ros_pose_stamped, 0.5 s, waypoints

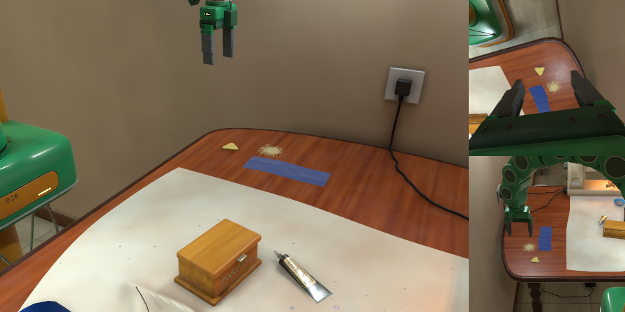R 341 525 991, 0 1 -100, 7 100 1, 81. Camera 861 -401 1233, -41 80 -45, 89 46 1
pose: {position: {x: 0.3410, y: 0.5251, z: 0.9915}, orientation: {x: -0.034, y: -0.999, z: -0.003, w: 0.000}}
gripper: {position: 0.0810}

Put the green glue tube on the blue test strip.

pose: {position: {x: 0.4231, y: 0.4316, z: 0.9690}, orientation: {x: -0.077, y: -0.997, z: 0.002, w: -0.001}}
gripper: {position: 0.0740}
